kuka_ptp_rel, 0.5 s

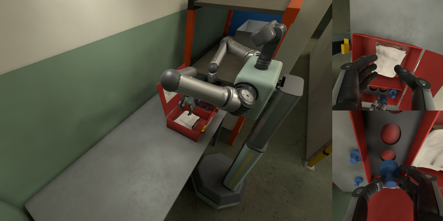R joints 97 37 -116 135 -68 -34 84, 427 -139 158, 37 7 -93, -18 98 0, 13, tips 0 -11 145, 23 34 146, 0 20 144, -23 34 146. L joints 115 35 -115 132 -69 8 12, 395 147 235, 1 0 -100, 99 14 0, 39, tips 0 24 145, 23 -31 147, 0 -33 146, -23 -30 146. Torso joints 813. Base. Camera 33 907 1016, 42 -59 -69, -82 -57 -1

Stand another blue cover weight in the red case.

R: PTP_REL {A1 -2.56, A2 -5.96, A3 -2.37, A4 -3.28, A5 -2.73, A6 -2.58, A7 14.49}
R: GRIP(0.0)
L: PTP_REL {A1 0.13, A2 -0.01, A3 0.09, A4 0.04, A5 -0.06, A6 0.17, A7 0.07}
SET_torso({t1 -1.0})
